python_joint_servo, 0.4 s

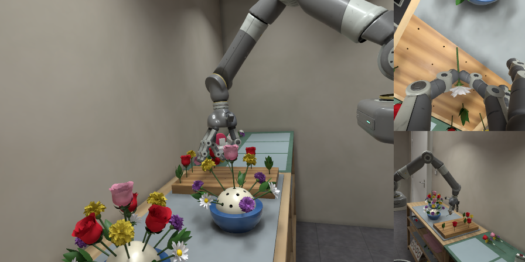R joints 25 44 8 96 -11 54 -69, 592 -147 158, -5 16 -99, 84 54 4, 0, tips 0 -13 175, 30 97 176, 0 8 177, -30 95 176. Torso joints 864. Base. Camera 321 837 426, 35 -92 -16, -94 -34 -9
arm.servo_j([0.434, 0.761, 0.133, 1.680, -0.197, 0.943, -1.197])
arm.gripper.move(0.000)
arm.move_thumb(0.000, -0.013, 0.175)
arm.move_index(0.030, 0.097, 0.176)
arm.move_middle(0.000, 0.008, 0.177)
arm.move_ring(-0.030, 0.095, 0.176)
torso.move(0.864)
base.move(0.000, 0.000, 0.000)

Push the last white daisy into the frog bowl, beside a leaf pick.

arm.servo_j([0.207, 0.907, 0.010, 1.456, -0.285, 1.380, -0.860])
arm.move_thumb(0.000, 0.001, 0.169)
arm.move_middle(0.000, -0.012, 0.166)
arm.move_ring(-0.030, 0.095, 0.177)
